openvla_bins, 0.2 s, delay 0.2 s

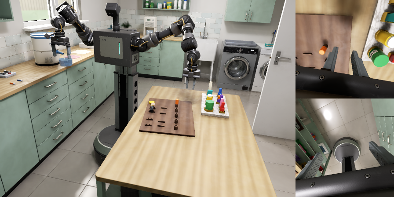R -566 -282 1451, -4 92 40, -92 -19 35, 110. L 287 -78 1488, -3 92 40, 94 16 -29, 32. Base. Camera 665, 3 -92 -40

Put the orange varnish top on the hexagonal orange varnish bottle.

128 128 128 128 128 128 255 107 142 127 127 129 129 74 128 128 128
